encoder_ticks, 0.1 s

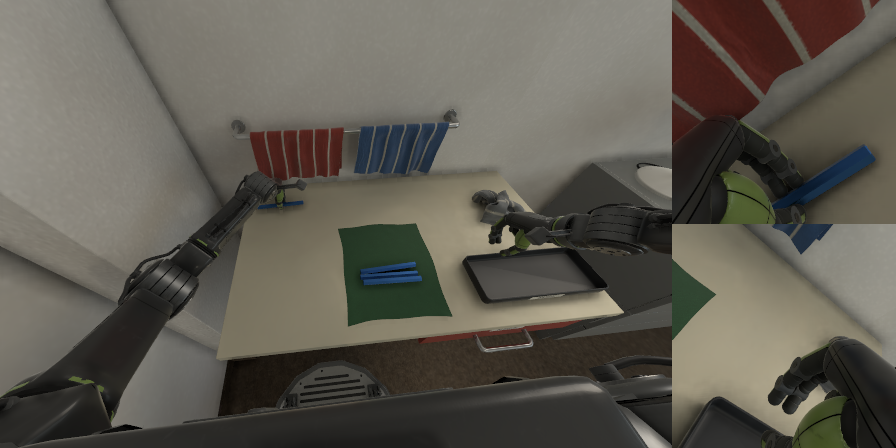R joints -3 118 -36 119 50 -12 63, 373 -455 885, 1 0 -100, 100 0 1, 21, tips 15 29 124, 24 65 126, 6 65 126, -10 40 66, -21 39 60. L joints 52 15 -50 63 17 -60 43, 674 129 797, 12 0 -99, -99 -5 -12, 11, tips 15 -31 125, 24 -57 126, 6 -57 125, -9 -40 59, -21 -40 53. Torso joints 393. Base. Head -6 50. Camera 97 -10 1357, 63 -6 -77, -10 -100 0
2018,3389,1634,3404,2621,1908,2763,21,15,29,124,24,65,126,6,65,126,-10,40,66,-21,39,60,2638,2219,1485,2768,2242,1369,2533,11,15,-31,125,24,-57,126,6,-57,125,-9,-40,59,-21,-40,53,393,0,0,2048,1984,2621

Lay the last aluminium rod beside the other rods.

2017,3390,1635,3404,2621,1908,2763,21,15,30,124,24,64,126,6,65,125,-10,40,66,-21,39,59,2635,2222,1484,2772,2240,1369,2534,0,16,-45,121,23,-49,124,6,-53,123,-9,-41,57,-21,-41,52,393,0,0,2048,1985,2621
